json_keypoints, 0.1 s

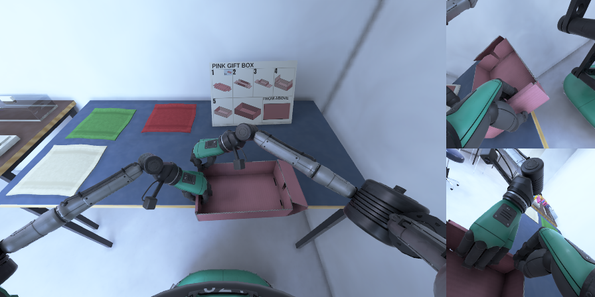R 457 81 88, 1 25 -97, 3 97 25, 0, tips 14 39 124, 21 47 124, 4 48 124, -12 51 122, -27 53 110. L 364 82 27, -1 -4 -100, 0 100 -4, 4, tips 15 -38 123, 22 -57 125, 4 -57 124, -12 -57 120, -27 -57 109. Base. Head 0 44. Camera 108 -1 576, 67 0 -74, 0 -100 0
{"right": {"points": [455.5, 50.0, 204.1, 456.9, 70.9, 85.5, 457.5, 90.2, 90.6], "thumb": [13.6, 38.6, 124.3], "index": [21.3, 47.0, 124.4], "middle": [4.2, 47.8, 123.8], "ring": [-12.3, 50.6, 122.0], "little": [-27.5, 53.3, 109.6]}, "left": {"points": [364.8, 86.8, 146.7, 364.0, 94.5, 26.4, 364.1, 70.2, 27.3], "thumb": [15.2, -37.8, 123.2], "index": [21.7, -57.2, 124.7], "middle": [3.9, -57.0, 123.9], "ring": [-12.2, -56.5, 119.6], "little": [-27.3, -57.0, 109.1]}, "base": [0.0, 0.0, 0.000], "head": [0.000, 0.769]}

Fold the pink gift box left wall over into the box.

{"right": {"points": [456.0, 51.2, 192.1, 457.0, 70.6, 73.3, 457.6, 90.0, 78.2], "thumb": [14.1, 43.2, 123.0], "index": [22.0, 50.5, 124.6], "middle": [4.1, 48.8, 124.6], "ring": [-12.3, 50.5, 122.0], "little": [-27.5, 53.2, 109.6]}, "left": {"points": [365.6, 87.3, 139.8, 364.1, 93.3, 19.6, 364.2, 72.9, 20.3], "thumb": [15.3, -52.4, 118.2], "index": [21.0, -49.9, 122.5], "middle": [4.0, -54.5, 122.9], "ring": [-11.9, -54.2, 118.8], "little": [-27.3, -56.6, 109.1]}, "base": [0.1, 0.1, 0.000], "head": [0.003, 0.767]}
